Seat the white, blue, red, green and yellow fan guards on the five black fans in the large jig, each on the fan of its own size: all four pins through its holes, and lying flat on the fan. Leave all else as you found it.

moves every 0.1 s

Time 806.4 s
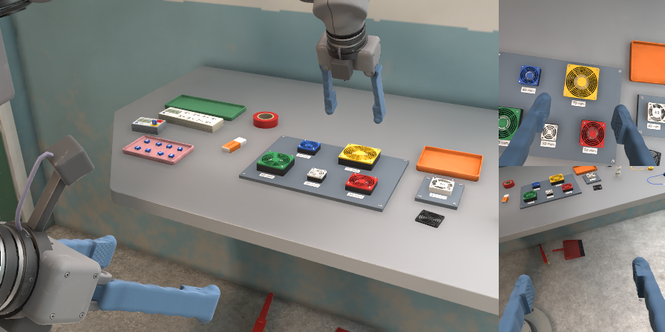C528 R475588357548558566581499442124e363572306 L546600492521590539588500453079e470521518

L500500500
hold
hold
hold
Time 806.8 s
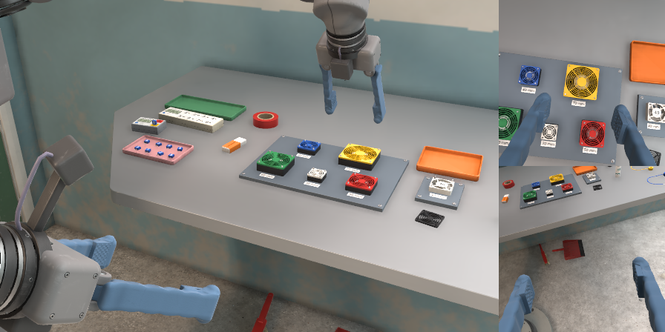C528 R475588357548558566581499442124e363572306 L546600492521590539588500453079e470521518

hold
hold
hold
hold
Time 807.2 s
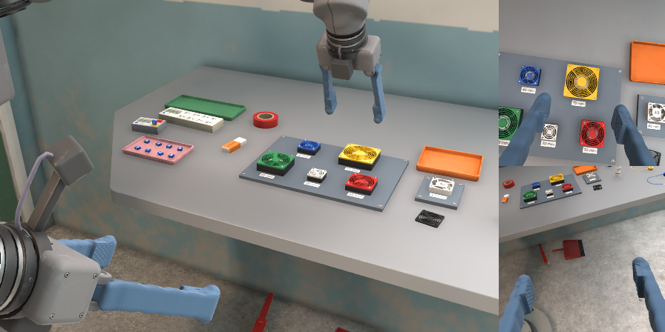C528 R475588357548558566581499442124e363572306 L546600492521590539588500453079e470521518

done
